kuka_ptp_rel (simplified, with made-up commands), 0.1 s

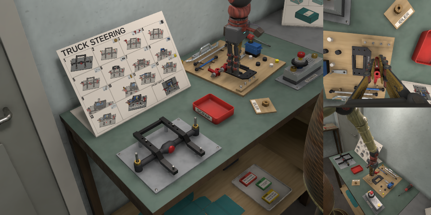R joints 3 31 37 87 1 25 -22, 587 -23 945, 0 0 -100, -32 95 0, 12. Torso joints 415. Base. Camera -200 773 1621, 68 -40 -61, -55 -83 -7

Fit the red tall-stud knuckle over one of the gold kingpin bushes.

PTP_REL {A1 -0.64, A2 -2.22, A3 -0.52, A4 1.28, A5 -0.03, A6 1.48, A7 0.67}
GRIP(0.0)
